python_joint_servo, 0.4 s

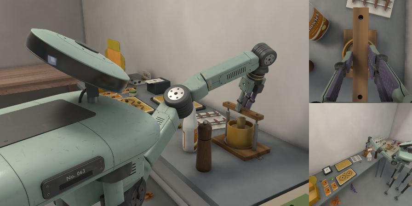R joints -14 122 92 45 87 115 -99, 850 -37 190, 12 34 -93, 96 -29 1, 31. Torso joints 617. Base. Camera -223 -600 621, 66 67 -33, 70 -71 -3
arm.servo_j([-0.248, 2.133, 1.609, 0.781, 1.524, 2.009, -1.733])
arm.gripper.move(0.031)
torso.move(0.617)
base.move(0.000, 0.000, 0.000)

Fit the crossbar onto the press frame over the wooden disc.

arm.servo_j([-0.260, 2.120, 1.610, 0.808, 1.514, 2.003, -1.751])
arm.gripper.move(0.016)
